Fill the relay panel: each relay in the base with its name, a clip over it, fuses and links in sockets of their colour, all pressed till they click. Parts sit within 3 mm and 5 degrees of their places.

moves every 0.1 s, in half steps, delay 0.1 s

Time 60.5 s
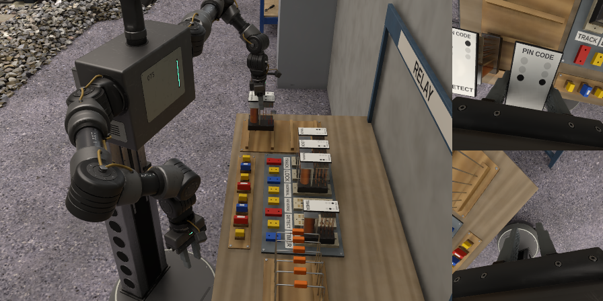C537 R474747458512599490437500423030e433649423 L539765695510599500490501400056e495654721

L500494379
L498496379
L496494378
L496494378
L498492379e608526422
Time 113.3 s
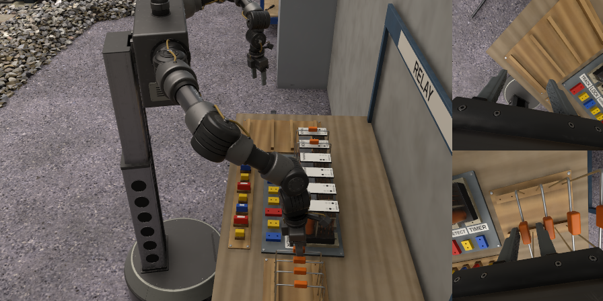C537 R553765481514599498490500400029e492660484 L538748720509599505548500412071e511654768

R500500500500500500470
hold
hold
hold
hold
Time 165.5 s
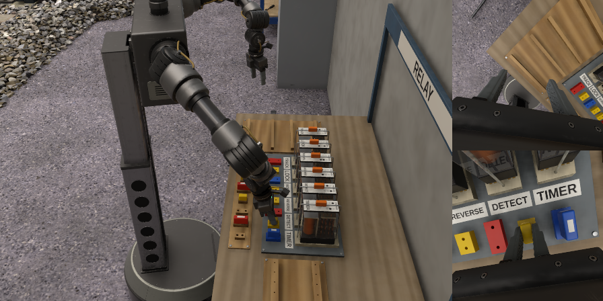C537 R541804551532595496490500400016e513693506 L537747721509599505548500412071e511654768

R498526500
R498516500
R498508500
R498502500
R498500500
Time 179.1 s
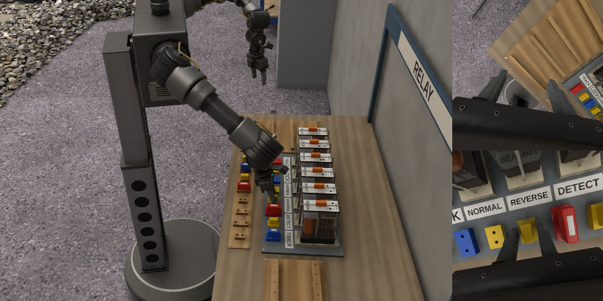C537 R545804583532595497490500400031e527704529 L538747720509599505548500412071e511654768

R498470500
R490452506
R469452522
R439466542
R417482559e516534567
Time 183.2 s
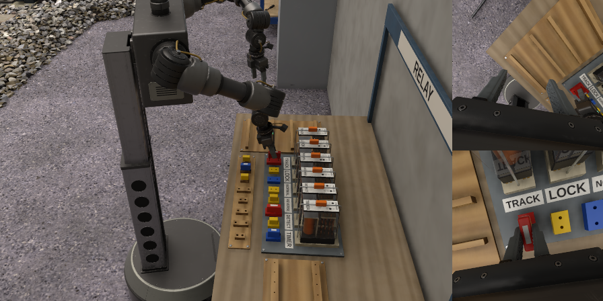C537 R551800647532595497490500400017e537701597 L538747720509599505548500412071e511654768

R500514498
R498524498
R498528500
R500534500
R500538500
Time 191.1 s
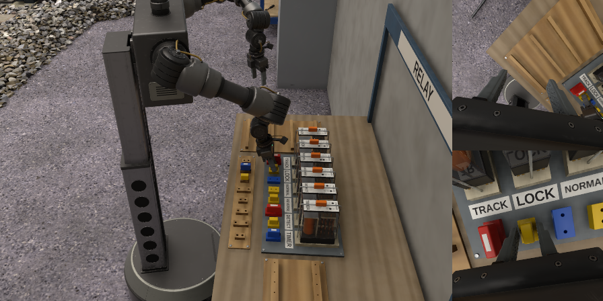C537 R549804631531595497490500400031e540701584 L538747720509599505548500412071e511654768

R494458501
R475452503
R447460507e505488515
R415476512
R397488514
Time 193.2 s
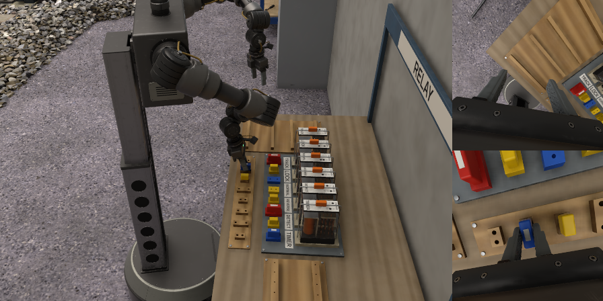C537 R519806634531595497490501401017e532709594 L538747720509599505548500412071e511654768

hold
R500486500
R502464498
R517450489
R543454473
R570468452
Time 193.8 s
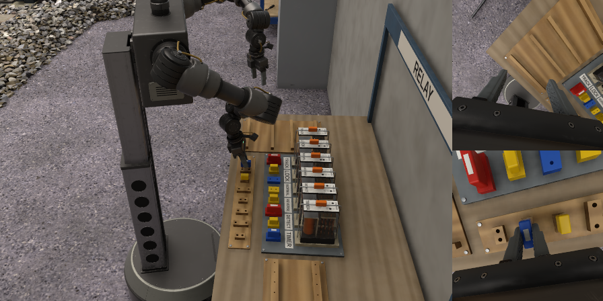C537 R520800633531595498490501400017e534706594 L538747720509599505548500412071e511654768

R590484438
R595496433
R594504435
R578512444e513472431
R551522462
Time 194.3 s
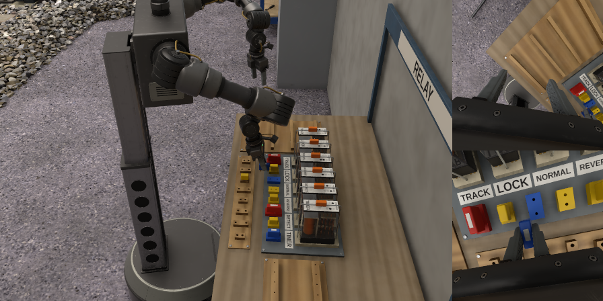C537 R540796620531595497490500401017e543697575 L538747720509599505548500412071e511654768

R527524479
R512514494
hold
hold
R498506500
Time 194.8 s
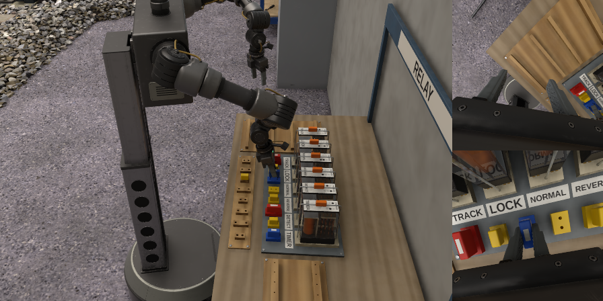C537 R548800615531595497490500400017e543696569 L538748720509599505548500412071e511654768

R498514500
R498526500
R500530500
R498534500
R498536500
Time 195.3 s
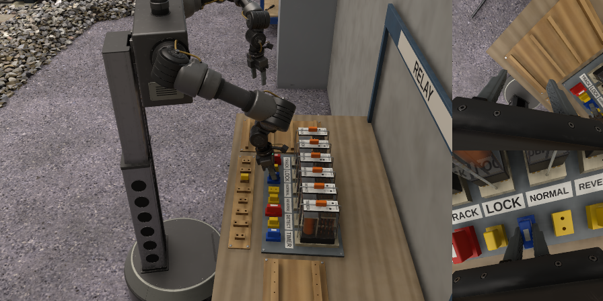C537 R548804615531595497490500401017e542698570 L537747720509599505548500412071e511654768

R498534500
hold
R498526500
R498516498
R498508500
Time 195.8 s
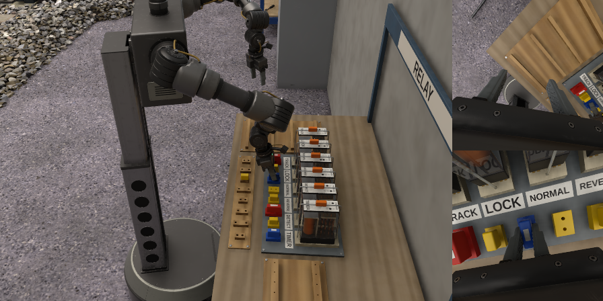C537 R548804615532595497490500401017e541699570 L537748720509599505548500412071e511654768

R498502500
hold
R498500500
hold
hold
R498500500500498502515
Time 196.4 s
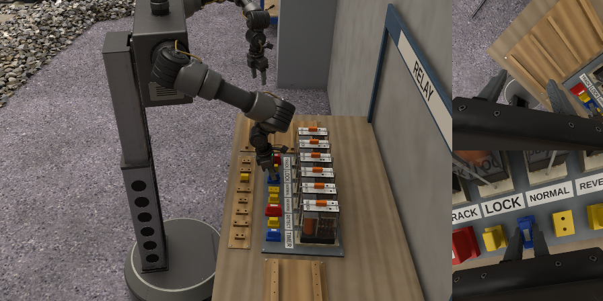C537 R548804615532595497490500401017e541699569 L538747720509599505548500412071e511654768

hold
hold
hold
R502488500
R502464500
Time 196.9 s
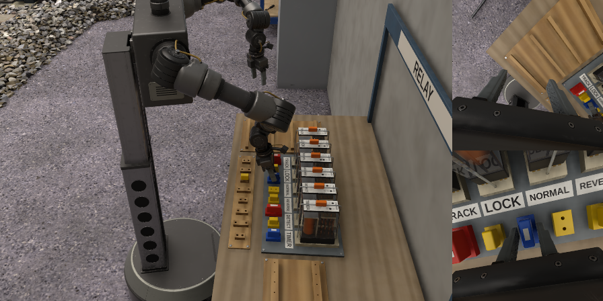C537 R548804615531595497491500400032e542699569 L538747720509599505548500412071e511654768

R492450500
R477454501
R447470507e504496519
R417484512e494516538
R395496513e484532552
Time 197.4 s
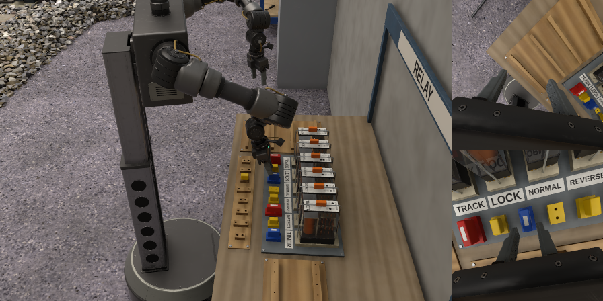C537 R541795616531595498491500400032e544695569 L538747720509599505548500412071e511654768

R388504514e474544562
R401518513e473542568
R426534508e470542551
R458546505
R482552500500502500500
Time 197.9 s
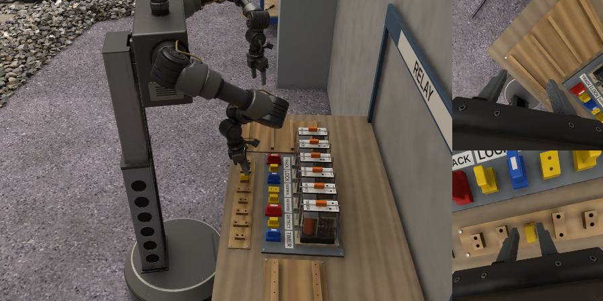C537 R518799618531595497491500400032e538704582 L537747720509599505548500412071e511654768

R497542497
R500522498
hold
hold
hold
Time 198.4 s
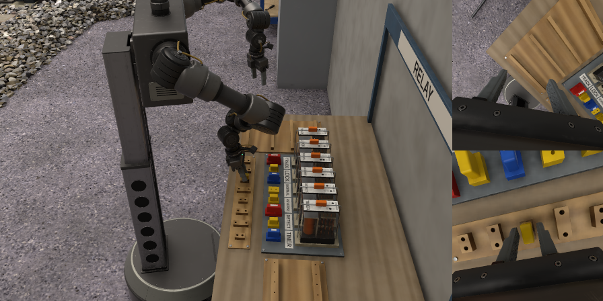C537 R517806618531595497490500400032e535709582 L538747720509599505548500412071e511654768

R500498500500500500476
hold
R500500500
hold
hold
hold
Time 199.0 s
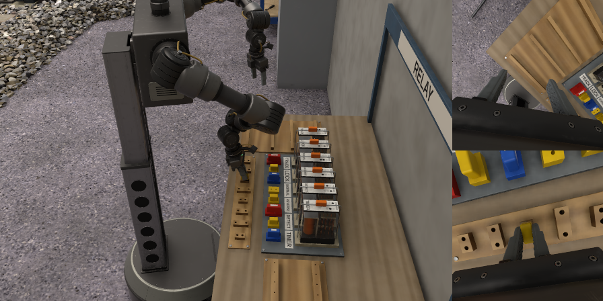C537 R517805618531595497490500400017e535709582 L538747720509599505548500412071e511654768

R500486500
R502464498
R517448489
R541448472
R570462452
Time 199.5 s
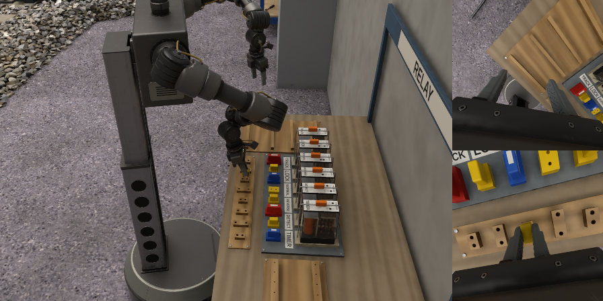C537 R519798617531595497490500400016e537706581 L538747720509599505548500412071e511654768

R590480438e532442405
R597498432e521448396
R595508433e510456402
R580518446e496480419
R553528465e485508439
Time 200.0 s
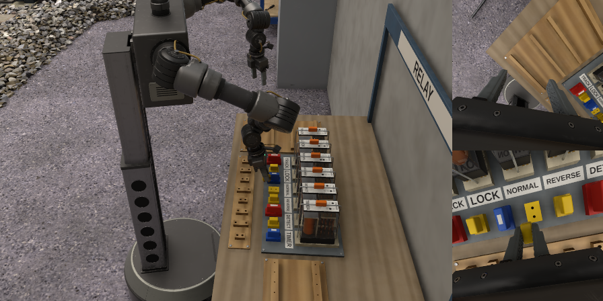C537 R541796602531595497490500401016e544693561 L538747720509599505548500412071e511654768

R524528483e482522463
R508516493e488516481
hold
hold
hold
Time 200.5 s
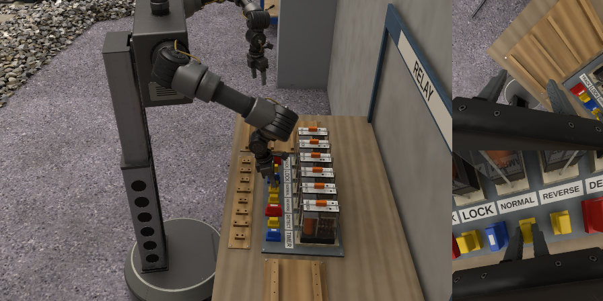C537 R546800599531595497490500400016e541695552 L538747720509599505548500412071e511654768

R498506500
R498514500
R498524500
R500528500500498500500
R500532500
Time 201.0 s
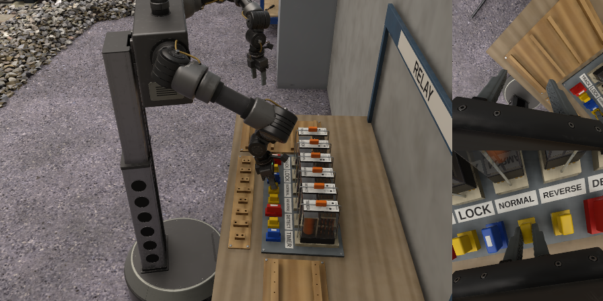C537 R546803599531595497490500401016e540697553 L538747720509599505548500412071e511654768

R498532500
R498536500
hold
R498528500
R498518500
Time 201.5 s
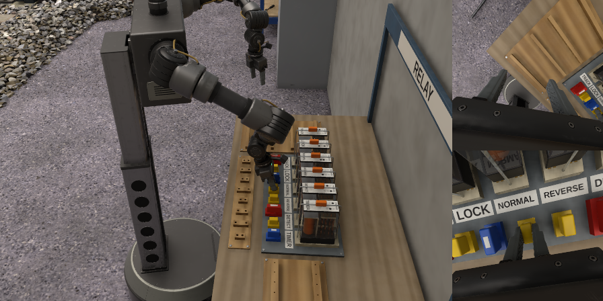C537 R546804599533594497490500400016e539698553 L537747720509599505548500412071e511654768

R498510500
R498504500
R498502500
hold
hold
hold
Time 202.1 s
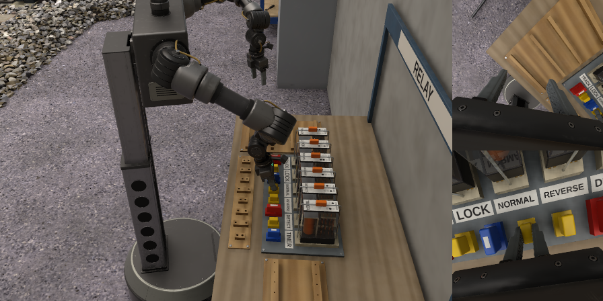C537 R546804599533595497490500400016e539699553 L537747720509599505548500412071e511654768

R498502500499500504515
hold
hold
hold
hold
hold
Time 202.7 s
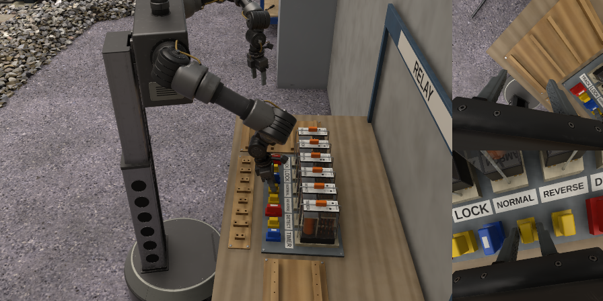C537 R546805599531595497490500400031e539698553 L538747720509599505548500412071e511654768

R500488500
R500466500
R500438500e518462494
R496412501e524446495
R489396502e528436502
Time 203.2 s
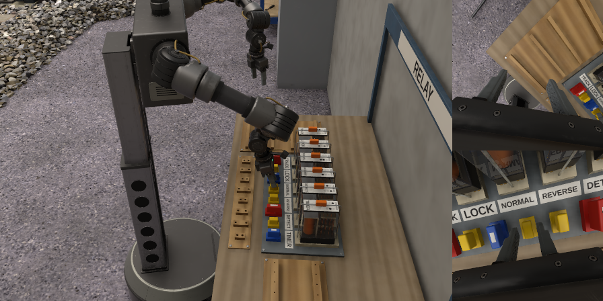C537 R546796599531595497491500400031e541695552 L538748720509599505548500412071e511654768

R477392503e528436512
R458406505e526448532
R443424510500500500500e529444562
R437450508e526448584
R443472506e521456589
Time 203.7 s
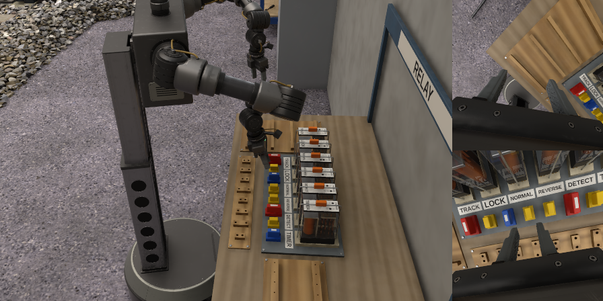C537 R537774600531595498491501400031e547681557 L538747720509599505548500412071e511654768

R460490503e511474568
R482498500e502490537
R494500499e500500510
hold
R498502498500500500500
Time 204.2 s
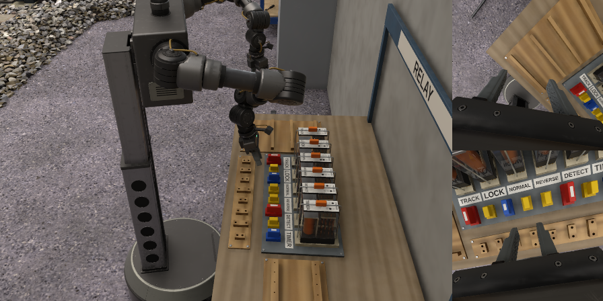C537 R530771601531595497491500400031e550675570 L538748720509599505548500412071e511654768

R500500500
hold
hold
hold
hold
hold
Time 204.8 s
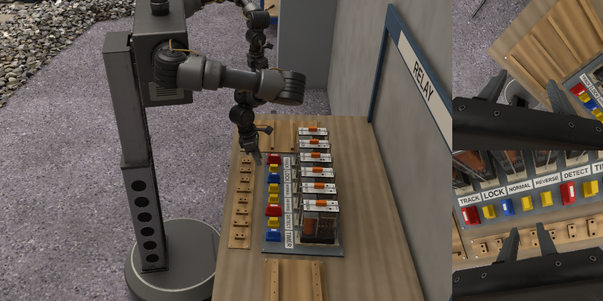C537 R530771601531595497491500400031e550675570 L538747720509599505548500412071e511654768

hold
hold
hold
hold
hold
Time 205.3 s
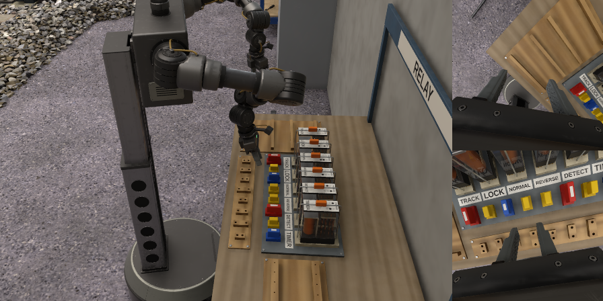C537 R530771601531595497491500400031e550675570 L538747720509599505548500412071e511654768

hold
hold
hold
hold
hold
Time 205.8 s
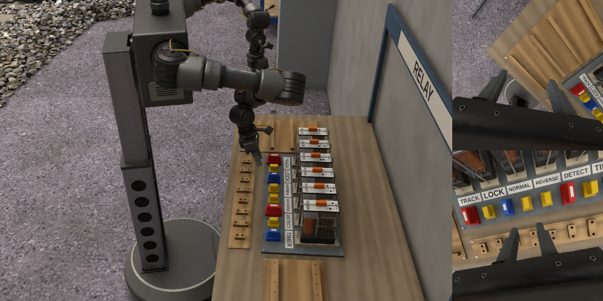C537 R530771601531595497491500400031e550675570 L538747720509599505548500412071e511654768

done
